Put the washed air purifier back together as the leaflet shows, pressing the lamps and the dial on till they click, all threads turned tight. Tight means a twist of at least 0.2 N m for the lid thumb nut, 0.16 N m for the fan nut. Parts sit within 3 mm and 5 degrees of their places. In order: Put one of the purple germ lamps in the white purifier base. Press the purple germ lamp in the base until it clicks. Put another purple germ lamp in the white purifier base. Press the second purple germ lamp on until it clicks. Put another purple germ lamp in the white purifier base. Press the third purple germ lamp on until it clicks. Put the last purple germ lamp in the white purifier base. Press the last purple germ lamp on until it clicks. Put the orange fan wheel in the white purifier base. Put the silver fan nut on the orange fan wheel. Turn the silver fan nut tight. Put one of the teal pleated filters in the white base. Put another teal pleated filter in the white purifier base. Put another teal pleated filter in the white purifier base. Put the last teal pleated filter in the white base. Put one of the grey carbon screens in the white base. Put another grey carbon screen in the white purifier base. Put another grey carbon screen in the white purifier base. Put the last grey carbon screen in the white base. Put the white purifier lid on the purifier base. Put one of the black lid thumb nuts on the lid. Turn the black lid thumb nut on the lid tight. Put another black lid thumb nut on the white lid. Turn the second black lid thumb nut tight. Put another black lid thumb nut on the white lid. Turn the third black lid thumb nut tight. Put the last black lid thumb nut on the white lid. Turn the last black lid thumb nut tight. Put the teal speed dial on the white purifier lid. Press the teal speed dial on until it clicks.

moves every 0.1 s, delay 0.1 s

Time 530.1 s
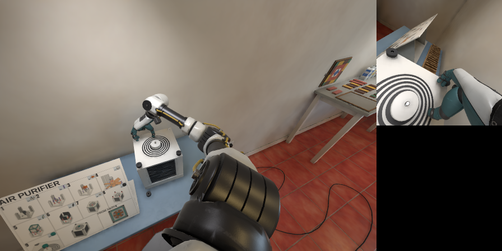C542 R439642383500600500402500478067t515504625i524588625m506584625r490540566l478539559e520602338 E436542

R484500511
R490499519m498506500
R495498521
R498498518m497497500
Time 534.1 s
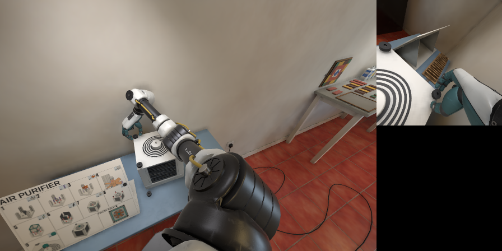C542 R426642386500600499414500448032t515520625i524567626m506567625r490540566l478539559e490598337 E436542

Rt500506500i500494500m501495500
R501498498500500500500t500506500i500498500m501495500
Rt500506500i500499499m500499500
Rt500503499i500496499m500498499
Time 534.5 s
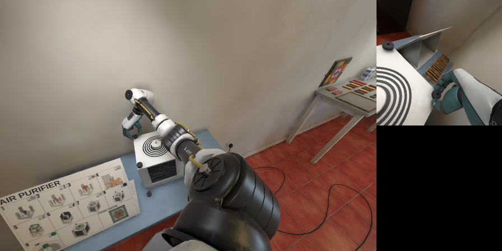C542 R426642386500600500416500446021t515526625i524562626m507562626r490540566l478539559e489598337 E436542

Rt500508498i499493498m499496498r500500499l501500499
Rt501513496i498490497m500493497r500500497l501500497
Rt501514496i498490497m500492497
R501498499500503500500t501518494i498489496m500491496r500500497l501500497
R501498499500508500500t502520494i498488496m499490496r500500497
